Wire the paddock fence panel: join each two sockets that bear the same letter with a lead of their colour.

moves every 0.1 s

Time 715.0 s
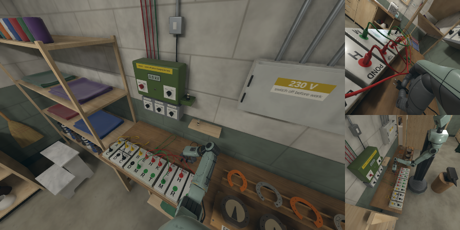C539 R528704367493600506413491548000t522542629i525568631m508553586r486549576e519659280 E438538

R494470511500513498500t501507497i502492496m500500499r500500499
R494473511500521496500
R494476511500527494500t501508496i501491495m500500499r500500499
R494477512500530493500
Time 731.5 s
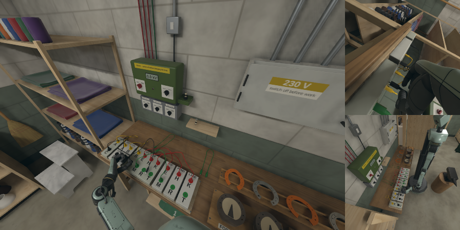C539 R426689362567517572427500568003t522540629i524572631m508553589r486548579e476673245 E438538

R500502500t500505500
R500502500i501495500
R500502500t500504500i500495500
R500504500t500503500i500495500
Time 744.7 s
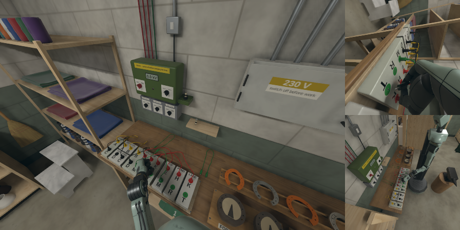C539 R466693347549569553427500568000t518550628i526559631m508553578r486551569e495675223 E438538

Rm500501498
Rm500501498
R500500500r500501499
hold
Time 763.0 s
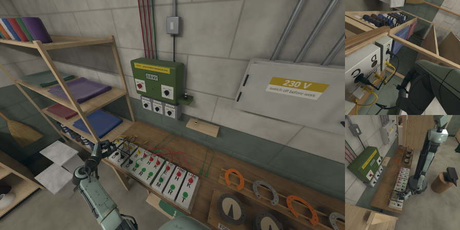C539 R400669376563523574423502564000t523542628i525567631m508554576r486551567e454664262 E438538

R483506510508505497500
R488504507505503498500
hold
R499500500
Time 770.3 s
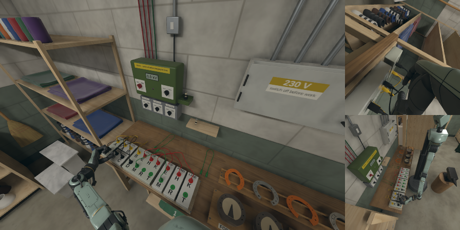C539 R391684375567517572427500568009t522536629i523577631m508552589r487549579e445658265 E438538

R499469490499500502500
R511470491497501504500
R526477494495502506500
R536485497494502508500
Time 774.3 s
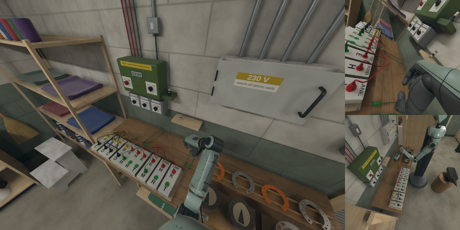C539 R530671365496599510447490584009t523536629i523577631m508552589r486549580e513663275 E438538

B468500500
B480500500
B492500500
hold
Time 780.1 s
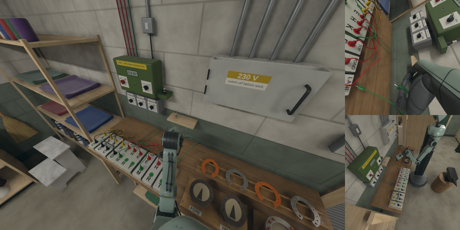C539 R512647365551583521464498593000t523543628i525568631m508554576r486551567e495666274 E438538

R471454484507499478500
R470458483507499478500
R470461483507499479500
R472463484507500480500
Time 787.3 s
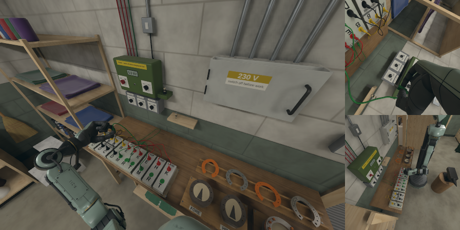C539 R426617359588518545455500589000t523542628i525567631m508554576r486551567e442655267 E438538

R536529519
R537529517500501500500
R538529510500503499500
R539529503500504499500
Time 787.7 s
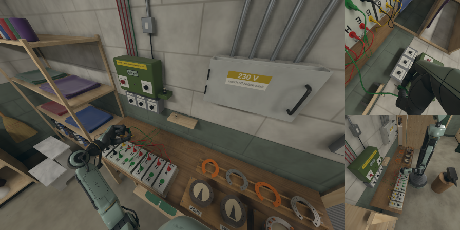C539 R443630365589517542457500591000t523542628i525567631m508554576r486551567e455663265 E438538

R541530496501506500500
R543531490501508500500
R544531487500509499500
R543531486500509499500
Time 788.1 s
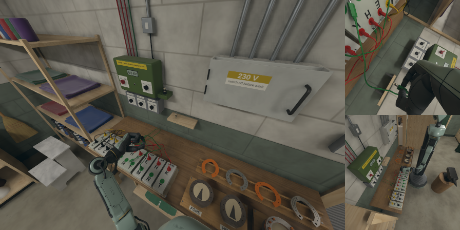C539 R463644361594516531469500595000t523542628i525567631m508554576r486551567e468669258 E438538

R539531483500509499500
R535530478500508499500
R529528472501507499500
R522527467501506499500
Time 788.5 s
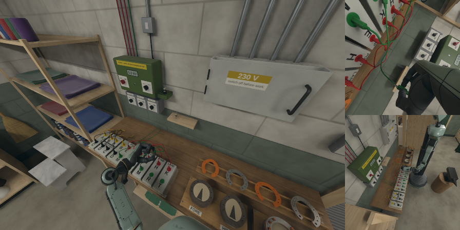C539 R478657349597515521479499598000t523542628i525567631m508554576r486551567e479673247 E438538

R518526464500505500500
R516525462500505500500
R513522465500505499500
R511519471500504499500
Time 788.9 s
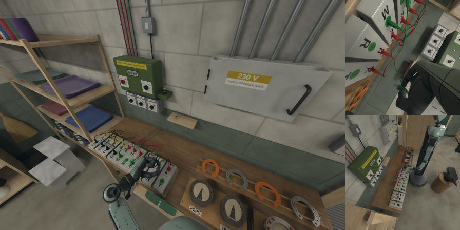C539 R485668333598514515486499599000t523542628i525567631m508554576r486551567e489675234 E438538

R508514480
R505508488500502500500
R502503494
R500501498499501500500
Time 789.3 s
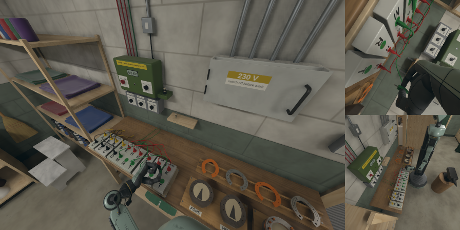C539 R487671328598514513487498599000t523542628i525567631m508554576r486551567e493675230 E438538

hold
hold
hold
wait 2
R500507501
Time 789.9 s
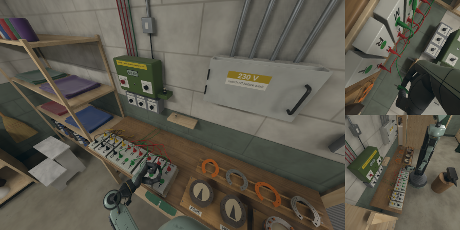C539 R487671328598514512488499599000t523542628i525567631m508554576r486551567e493675230 E438538

R500515501501500499500
R500526500
R500535500500500499500
R500537500500500498500
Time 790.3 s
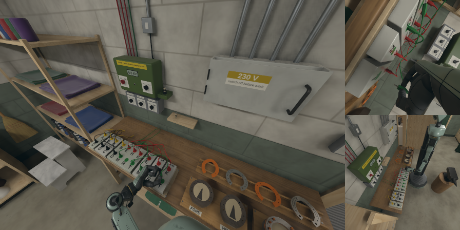C539 R487682329599512512488498599000t523542628i525567631m508554576r486551567e494675229 E438538

R500533501501500499500
R500524501
R500515500
R500508499
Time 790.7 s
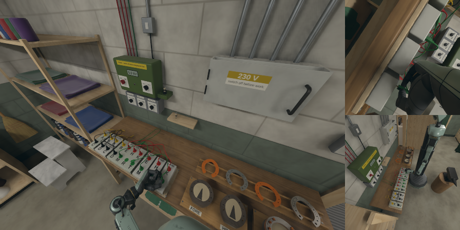C539 R487693329599511512488498599000t523542628i525567631m508554576r486551567e493675230 E438538

R500504500
hold
R500502500
hold
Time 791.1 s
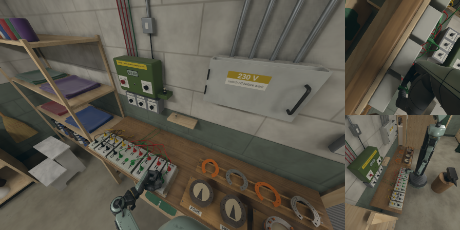C539 R487694329599511512488497599000t523542628i525567631m508554576r486551567e493675230 E438538

hold
R500503500
R500505500
R500505500t503524487i506474478
R500504500
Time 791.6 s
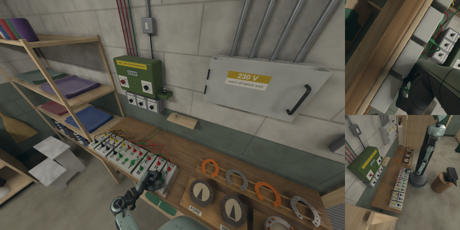C539 R487695329599511512488498599000t523542628i525567631m508554576r486551567e493675230 E438538

hold
R500503500
hold
hold
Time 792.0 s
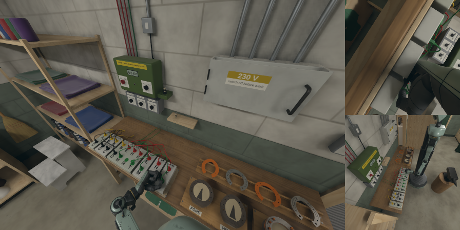C539 R487695329599511512488497599000t522542629i525567631m508554576r486551567e493675230 E438538

hold
R501501500t502514493i503484489
R501500500t500501499i500498499
Rt500499500i499500500
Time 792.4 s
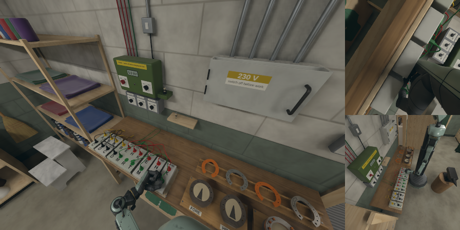C539 R487695329599512512488498599000t522542629i525567631m508554576r486551567e493675230 E438538

R500500499500500499500i499501500
Rt500499500i500501500
R501498500500500500500t500499500i500501500
R501493500498500504500t500497500i500503500
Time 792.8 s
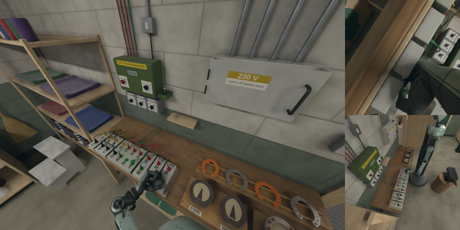C539 R487695329599511512488498599002t522540629i524569631m508554576r486551567e493675230 E438538

R500488500497500506500t500497500i500504500
R500486500498500504500m500500501r500500501
R500486500t500501500m500499506r500498506
R500491500t500502500m500498509r500497508
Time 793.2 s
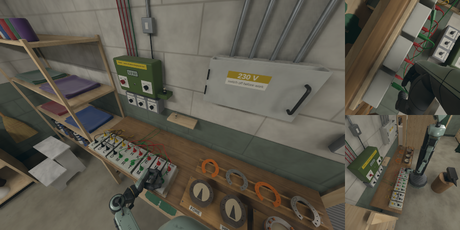C539 R487690329598517512488500599006t522538629i524572631m508553578r486551569e494675229 E438538

Rm500498509r500497508
Rm499500507r500499506
Rt500501500i499500500m499501505r500500504
Rt500502500i499498500r500500503
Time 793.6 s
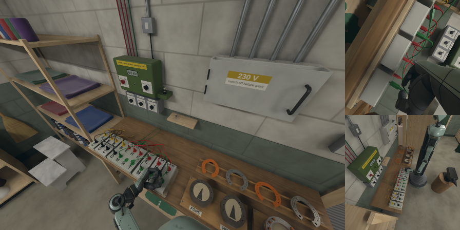C539 R487689329598517512488500599004t522539629i524572631m508552588r487548578e494675229 E438538

R499501500t500505500i500495500r500500502
hold
R500501500t500504500i501494500
R500502500t500504500i501495500
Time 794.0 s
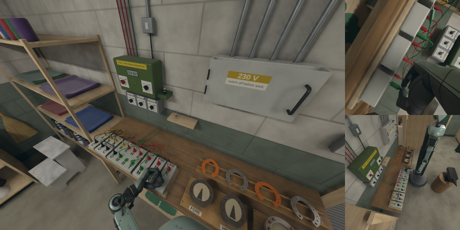C539 R487689329598517512488500599000t522544629i524568631m508553589r487548580e494675229 E438538

R500504500i500495500
R500506500t500500499
R500508500t501503497i501496497m500500499r500500499
R501511500t501505497i501493496m500500498r500501498
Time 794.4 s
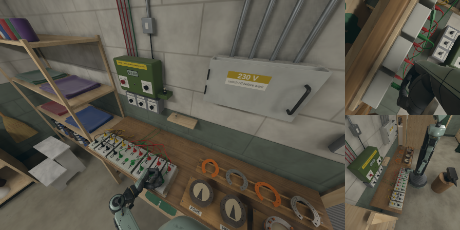C539 R486690329598517512488499599000t522546628i525565632m508553589r486548580e494675230 E438538

R501513500t501506498m500500497r500500497
R501514500t501506498m500500497r500501497
R501513500t501507497i502492495
Ri502491495m500500498r500500498
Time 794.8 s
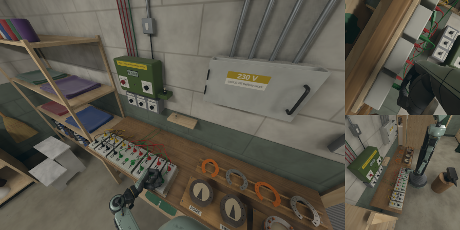C539 R486692330598517512488498599000t522546628i524566632m508553586r486549576e493675231 E438538

Rt501507496i502490494
hold
Rt501506497i501492495
R502511500t500502499i500497499
R502510501t500499500i500501500
R502508501
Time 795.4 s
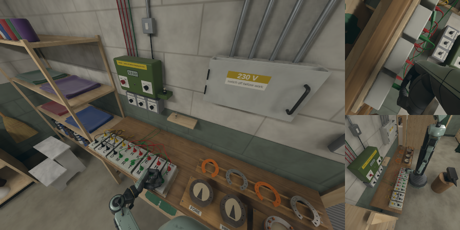C539 R486691329598517512488498599000t522546628i525566632m508553584r487549575e493675230 E438538

R502505500t500498500i500502500
R502501500
R501498501t500496500i499504500
R501497501t500494500i499510500m500500502r500500502
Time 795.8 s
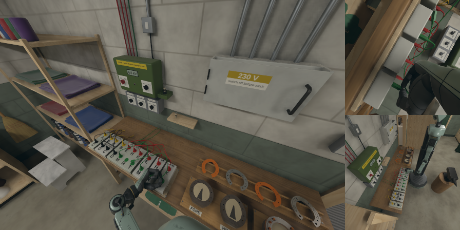C539 R487691329598517512488500599000t522543628i524569632m508553584r487549575e494675229 E438538

R500496500t501491501i499511499m500500503r500500503
R498496499t500493500i499507499r500500504
R494496499t501497500m500500503
R490492499t500499500
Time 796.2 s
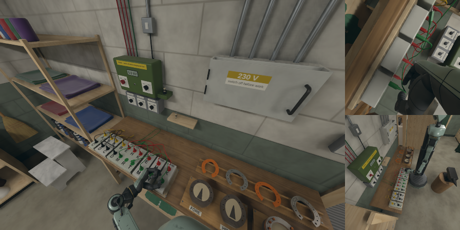C539 R485689328598517512488500599011t522536629i523578631m508553588r487549579e493675230 E438538

R487487499i500499500m500500502r500500501
R485479499500500501500
R483472501500500502500
R480471506499501507500
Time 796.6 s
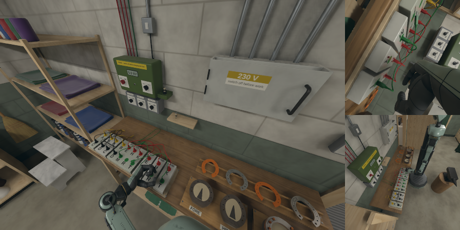C539 R478679329597520512488500599011t522535629i523577631m508552589r487549580e490675233 E438538

R475474514499502513500
R468482524499502520500
R463491532498502526500
R461496536498502531500
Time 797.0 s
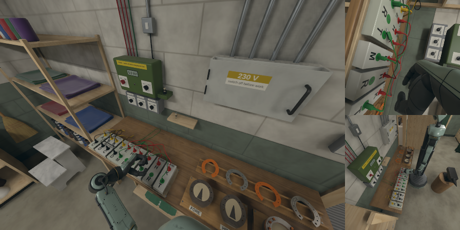C539 R462673340585552508491499600011t522535629i523577631m508552589r486549580e476673247 E438538

R460499538498502533500
R461502538498503534500
R463504537498502533500
R469510531498502528500
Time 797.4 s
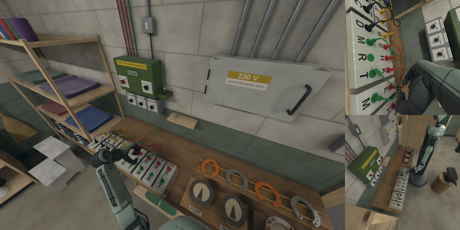C539 R444676356551586502496500600011t522535629i523577631m508552589r486549580e466667264 E438538

R475517523499501522500
R484522513500500514500
R491524505500500508500
R496521501
